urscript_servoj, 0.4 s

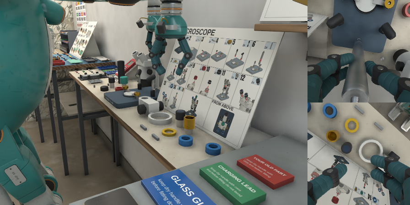R joints 55 70 -41 109 -98 97 98, 420 -306 174, -1 0 -100, -64 77 0, 34, tips 0 -26 145, 12 25 147, -12 25 147. L joints 94 22 -74 60 -92 87 153, 540 -7 181, 2 -1 -100, -11 99 -1, 14, tips 0 16 145, 12 -14 146, -12 -17 146. Torso joints 486. Base. Camera 34 -898 305, 46 83 -31, 87 -49 0
servoj([0.9515, 1.2155, -0.7174, 1.9108, -1.7028, 1.6995, 1.7072]) # right
rq_move(187) # right
set_thumb([0.000, -0.026, 0.145]) # right
set_index([0.012, 0.025, 0.147]) # right
set_middle([-0.012, 0.025, 0.147]) # right
servoj([1.6337, 0.3890, -1.2865, 1.0554, -1.6009, 1.5173, 2.6677]) # left
rq_move(226) # left
set_thumb([0.000, 0.016, 0.145]) # left
set_index([0.012, -0.014, 0.146]) # left
set_middle([-0.012, -0.017, 0.146]) # left
set_torso([0.486])
set_base([0.000, 0.000, 0.0000])

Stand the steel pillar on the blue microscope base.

rq_move(186) # right
servoj([1.6244, 0.3905, -1.2964, 1.0862, -1.6070, 1.5172, 2.6946]) # left
rq_move(255) # left
set_thumb([0.000, -0.005, 0.135]) # left
set_index([0.012, 0.001, 0.139]) # left
set_middle([-0.012, 0.000, 0.140]) # left
